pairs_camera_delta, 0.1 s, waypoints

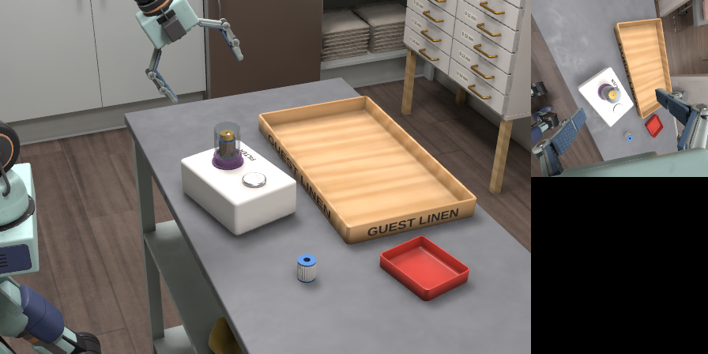R -113 -191 1644, 45 67 60, 84 -55 -1, 138. Base. Camera 974, 0 -85 -53

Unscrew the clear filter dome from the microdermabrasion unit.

position x=+18 y=+4 z=-5 rotation rx=+18.1 ry=+28.6 rz=+32.0 | base forward=+0 left=+0 turn_left=+0.0
